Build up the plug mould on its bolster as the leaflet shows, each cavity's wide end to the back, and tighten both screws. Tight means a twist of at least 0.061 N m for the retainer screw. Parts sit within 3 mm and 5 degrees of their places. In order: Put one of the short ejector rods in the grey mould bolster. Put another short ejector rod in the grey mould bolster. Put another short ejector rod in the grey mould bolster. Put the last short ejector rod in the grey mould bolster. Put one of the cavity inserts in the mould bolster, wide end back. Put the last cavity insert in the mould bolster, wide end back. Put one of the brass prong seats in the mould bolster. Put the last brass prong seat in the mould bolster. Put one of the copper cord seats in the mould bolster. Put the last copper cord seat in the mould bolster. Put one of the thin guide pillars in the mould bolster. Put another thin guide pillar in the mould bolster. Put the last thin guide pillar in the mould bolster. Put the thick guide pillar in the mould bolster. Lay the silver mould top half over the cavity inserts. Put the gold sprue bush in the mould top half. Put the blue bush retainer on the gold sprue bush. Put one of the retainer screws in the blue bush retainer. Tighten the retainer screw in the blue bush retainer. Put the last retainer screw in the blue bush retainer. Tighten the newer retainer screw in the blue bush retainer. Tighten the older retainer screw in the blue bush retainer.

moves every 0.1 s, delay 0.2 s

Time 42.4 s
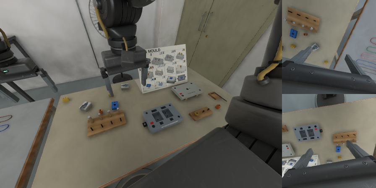C544 R489554314500600500410500456110e555469307 L400563315500600500410500456110e389488253

hold
R500499500 L500499500
R500495500e500496500 L500495500e500496500
R500491500e500491500 L500491500e500491500
R500486499e500486500 L500486500e500486500
R500483499e500482500 L500483499e500482500
R500479500e500479500 L500478500e500479500
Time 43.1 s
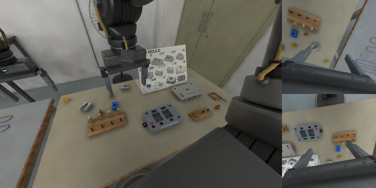C544 R489554314500600500410500456110e555468307 L400563316500600500410500456110e389487253

R500475500e501477499 L500474500e501476500
R500472500e501476498 L501473500e502476500
R501475500e501477499 L501476499e501477500
R501477500e500478499 L500477500e501477500
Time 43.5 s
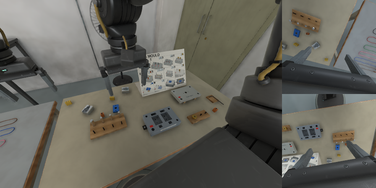C544 R489553314500600500410500456110e555468306 L400562316500600500410500456110e389486253

R500478500e500479500 L500478500e501478500
R499480500e499479500 L500479500e500479500
R500480500e500479500 L500479500e499479500
R500480500e500479500 L500480500e499479500
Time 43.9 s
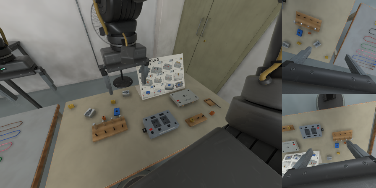C544 R489552314500600500410500456110e555467306 L401561316500600500410500456110e389486253

R500477500e500478500 L500478500e500478500
R500478500e500478501 L500479499e500478500
R500478500e500478500 L500478500e500478500
R500479500e500478500 L500478500e499479500
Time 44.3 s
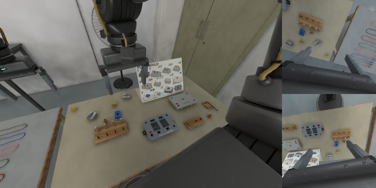C544 R489552314500600500410500456110e555467306 L400561316500600500410500456110e389486253

R500478499e500478500 L500477500e500478500
R500479499e500478501 L500478500e500478500
R501478500e500478500 L500478500e500478500
R501477500e500478500 L500478500e500478500
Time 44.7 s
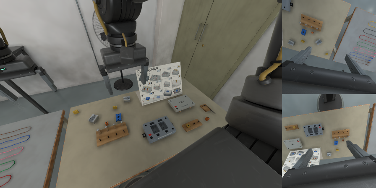C544 R489552313500600500410500456110e555468306 L400561316500600500410500456110e389486253

R500477500e500478500 L500478500e500478500
R500478500e500478500 L500478500e500478500
R500479500e500478500 L500478499e500478500
R500478500e500478500 L500478499e500478500
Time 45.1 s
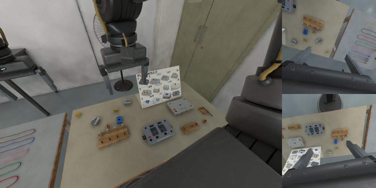C544 R489552314500600500410500456110e555468306 L400561316500600500410500456110e389486253

R500478500e500478500 L500478500e500478500
R500478500e500478500 L500478500e500478500
R500479500e500479500 L501479500e500479500
R500480500e500479500 L500480500e500480500
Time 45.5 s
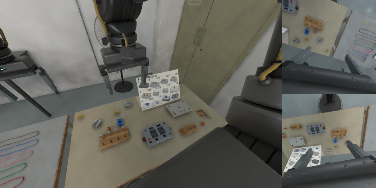C544 R489552314500600500410500456110e555467306 L400561316500600500410500456110e389486253

R500480500e500479501 L500480500e499479500
R500482499e499479502 L500482500e498480501
R500486499e499482503 L500486500e497483501
R500491500e499488502 L500491500e498489500
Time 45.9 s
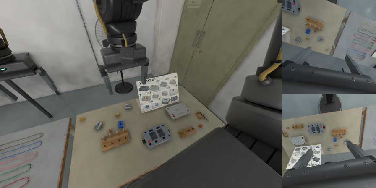C544 R489553314500600500410500456110e555468307 L400562316500600500410500456110e389486253

L500496500
hold
R500499500
hold
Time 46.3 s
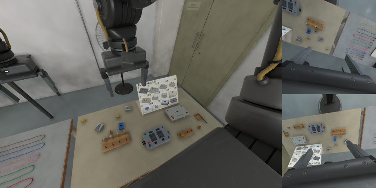C544 R489554314500600500410500456110e555469307 L400563316500600500410500456110e388488253

hold
hold
B500500497
B500500491
B500500484
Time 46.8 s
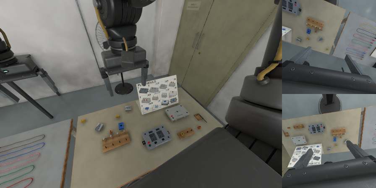C544 R489554314500600500410500456110e555469307 L400563316500600500410500456110e389488253

B500500477
L502499501 B500500469
B500500462
R502499500 B500500456
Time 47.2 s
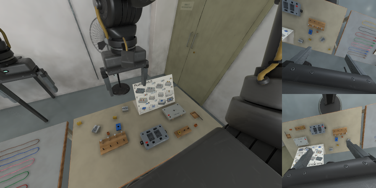C544 R489554314500600500410500456110e555469307 L401563316500600500410500456110e389488253

B500500450
R501500500 L501500500 B500500444
B500500439
R501500500 B500500434
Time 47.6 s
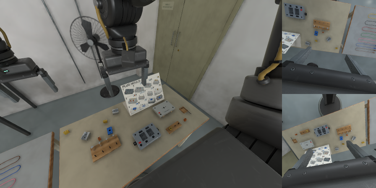C544 R489554314500600500410500456110e555469307 L401563316500600500410500456110e389488253

B500500430
L501499500 B500500427
L501499500 B500500423
B500500421
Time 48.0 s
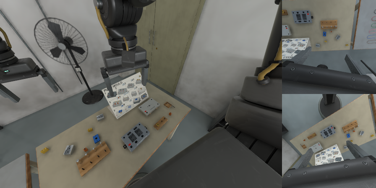C544 R489554314500600500410500456110e555469307 L401563316500600500410500456110e389488253

B500500419
B500500418
B500500417
B500500415
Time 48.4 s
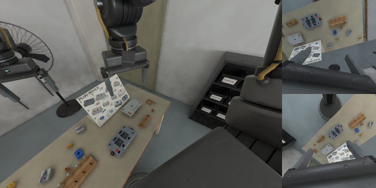C544 R489554314500600500410500456110e555469307 L401563316500600500410500456110e389488253

B500500417
B500500419
B500500420
B500500422
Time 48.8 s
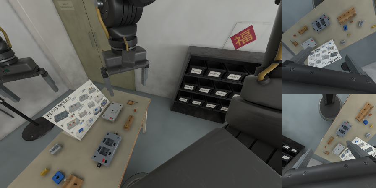C544 R489554314500600500410500456110e555469307 L401563316500600500410500456110e389488253

B500500426
B500500430
B500500432
B500500439
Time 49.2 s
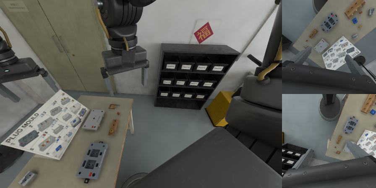C544 R489554314500600500410500456110e555469307 L401563316500600500410500456110e389488254

B500500444
B500500450
L499500499 B500500456
B500500462
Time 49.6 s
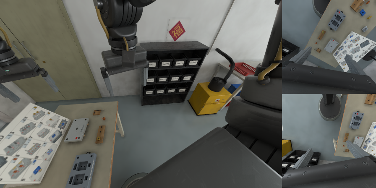C544 R489554314500600500410500456110e555469307 L401563316500600500410500456110e389488253

B500500468
L499500499 B500500476
B500500483
R498500499 L499500498 B500500491
